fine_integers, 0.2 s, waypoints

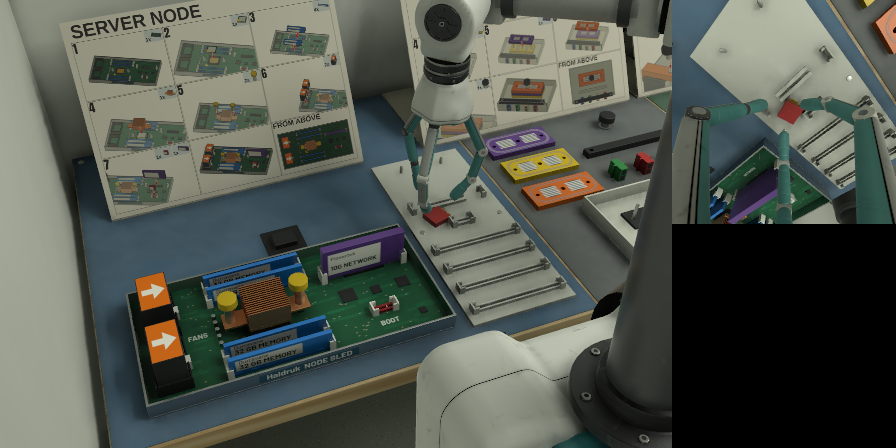R 582 -158 887, 0 1 -100, -96 -29 0, 49, tips 0 -31 200, 27 16 200, -26 15 199. Camera -167 242 1575, 71 -23 -66, -33 -94 -2
58227,-15808,88670,-25149,18695,161,4888,0,-3109,19981,2697,1560,20003,-2622,1515,19950

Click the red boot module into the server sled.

58320,-15711,86440,-25197,18732,16,4900,0,-3135,19958,2765,1611,19987,-2619,1574,19958
